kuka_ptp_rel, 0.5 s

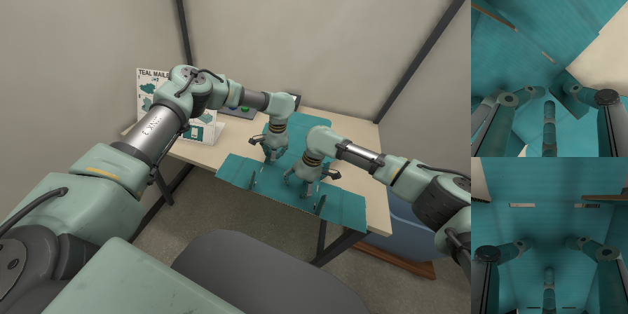R joints 78 10 -94 72 110 -97 -59, 548 -22 18, 0 0 -100, -87 48 1, 56, tips 0 -36 147, 31 18 147, -32 18 147. L joints 95 16 -117 68 124 -75 -40, 611 105 66, 6 -5 -100, 33 94 -3, 26, tips 0 31 147, 14 -8 147, -14 -8 146. Torso joints 339. Base. Camera 95 34 594, 62 29 -73, 42 -91 0

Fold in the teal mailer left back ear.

R: PTP_REL {A1 0.06, A2 0.00, A3 0.01, A4 0.00, A5 0.09, A6 -0.06, A7 0.01}
R: GRIP(64.9)
R: SET_middle({middle_x 0.2, middle_y 1.1, middle_z 0.2})
L: PTP_REL {A1 2.78, A2 -0.23, A3 -5.51, A4 3.69, A5 -3.05, A6 6.23, A7 19.86}
L: GRIP(0.7)
L: SET_thumb({thumb_x 0.0, thumb_y -26.7, thumb_z -11.0})
L: SET_index({index_x -26.5, index_y 15.1, index_z -17.9})
L: SET_middle({middle_x 26.0, middle_y 14.8, middle_z -16.7})
